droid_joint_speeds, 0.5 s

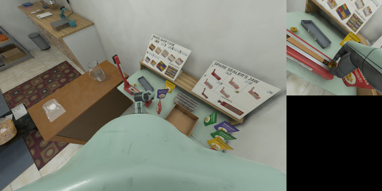R joints 4 -3 113 -25 -82 41, 528 -100 837, 0 0 -100, 68 -74 0, 11, tips 19 34 148, 21 75 150, 8 53 82, -13 49 73. Torso joints 680. Camera 98 -8 1644, 51 -6 -86, -12 -99 0

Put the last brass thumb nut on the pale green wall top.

[0.00, 0.01, 0.04, 0.00, -0.05, -0.02, 1.00, 0.000, 0.000, 0.000, 0.000, 0.000, 0.000, 0.000, 0.002, -0.009, 0.000, 0.004, -0.008, 0.000]
